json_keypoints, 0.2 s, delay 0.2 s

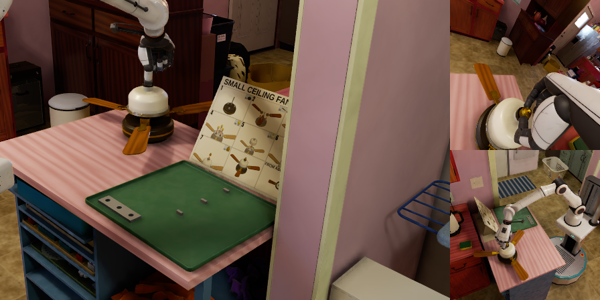R 741 -170 185, 0 0 -100, 89 45 0, 9, tips 25 44 154, 25 87 155, 9 61 101, -14 57 90, -30 56 81. Base. Camera -763 -1047 765, 84 33 -42, 39 -92 6
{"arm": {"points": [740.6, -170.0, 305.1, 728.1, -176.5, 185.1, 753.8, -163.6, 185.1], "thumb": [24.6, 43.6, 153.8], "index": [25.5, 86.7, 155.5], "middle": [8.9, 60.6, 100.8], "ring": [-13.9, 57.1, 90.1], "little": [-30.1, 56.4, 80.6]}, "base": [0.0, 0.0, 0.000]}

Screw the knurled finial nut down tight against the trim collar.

{"arm": {"points": [739.8, -169.5, 297.8, 730.8, -173.1, 177.7, 749.4, -165.7, 177.8], "thumb": [26.5, 62.0, 147.0], "index": [28.3, 70.4, 148.4], "middle": [8.9, 61.0, 93.6], "ring": [-13.8, 58.0, 83.6], "little": [-30.0, 58.0, 75.6]}}
